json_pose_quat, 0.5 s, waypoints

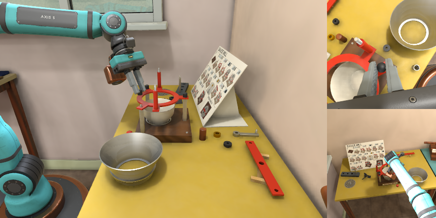R 339 -441 199, -12 -52 -85, -97 23 0, 16. Base. Camera -187 -900 455, 74 51 -43, 56 -83 -2
{"arm": {"position": [0.339, -0.441, 0.199], "rotation": [0.216, 0.597, -0.754, 0.171], "gripper": 0.016}, "base": [0.000, 0.000, 0.000]}

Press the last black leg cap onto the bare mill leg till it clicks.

{"arm": {"position": [0.340, -0.440, 0.177], "rotation": [0.219, 0.596, -0.753, 0.173], "gripper": 0.000}}
